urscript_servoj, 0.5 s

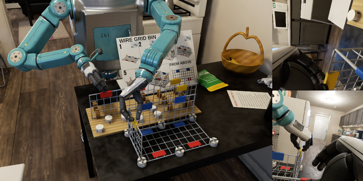R joints 34 49 -55 138 -18 -66 104, 497 -132 159, 56 46 -69, 83 -32 46, 30, tips 15 24 124, 21 69 125, 4 70 125. L joints 93 -1 -93 46 95 -30 -65, 709 -81 150, 65 -3 -76, 5 100 0, 8, tips 16 -34 124, 22 -58 125, 4 -57 125. Torso joints 231. Camera 1319 -299 681, -79 29 -54, 34 94 0
servoj([0.6006, 0.8608, -0.9602, 2.4047, -0.3162, -1.1465, 1.8097]) # right
rq_move(175) # right
set_thumb([0.015, 0.024, 0.124]) # right
set_index([0.021, 0.069, 0.125]) # right
set_middle([0.004, 0.070, 0.125]) # right
servoj([1.6312, -0.0097, -1.6243, 0.7948, 1.6570, -0.5288, -1.1428]) # left
rq_move(234) # left
set_thumb([0.016, -0.034, 0.124]) # left
set_index([0.022, -0.058, 0.125]) # left
set_middle([0.004, -0.057, 0.125]) # left
set_torso([0.231])

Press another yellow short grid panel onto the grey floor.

servoj([0.6000, 0.8600, -0.9609, 2.4028, -0.3172, -1.1456, 1.8101]) # right
rq_move(177) # right
set_middle([0.004, 0.069, 0.125]) # right
servoj([1.8347, 0.2180, -1.7839, 1.3329, 1.0773, -0.6374, -0.1153]) # left
rq_move(175) # left
set_thumb([0.015, -0.024, 0.124]) # left
set_index([0.021, -0.070, 0.125]) # left
set_middle([0.005, -0.069, 0.126]) # left
